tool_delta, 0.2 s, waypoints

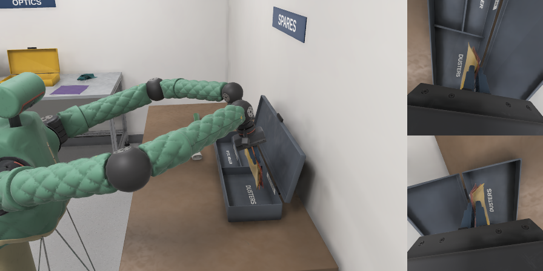R 188 652 1187, 31 95 2, -95 31 -7, 5. L 175 651 1406, 31 95 1, 95 -31 6, 6. Base. Camera 1686, -1 42 91, 100 2 0

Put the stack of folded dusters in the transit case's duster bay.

R501497506501500500495 L499503506499500500494 B500500500
